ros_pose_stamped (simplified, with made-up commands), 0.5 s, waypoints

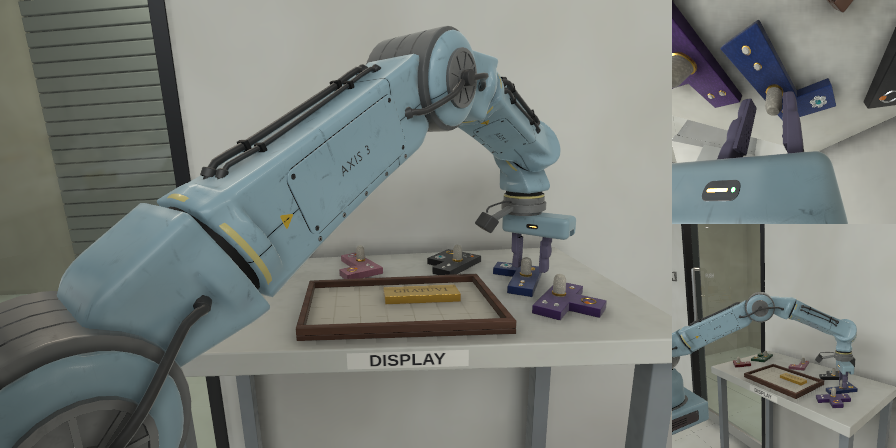R 556 -459 40, 0 0 -100, 71 70 0, 33. Camera -127 -174 284, 97 5 -23, 4 -100 -6
pose: {position: {x: 0.5561, y: -0.4588, z: 0.0399}, orientation: {x: 0.385, y: 0.923, z: -0.001, w: 0.001}}
gripper: {position: 0.0330}

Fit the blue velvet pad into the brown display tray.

pose: {position: {x: 0.5548, y: -0.4593, z: 0.0345}, orientation: {x: 0.385, y: 0.923, z: -0.001, w: 0.001}}
gripper: {position: 0.0110}
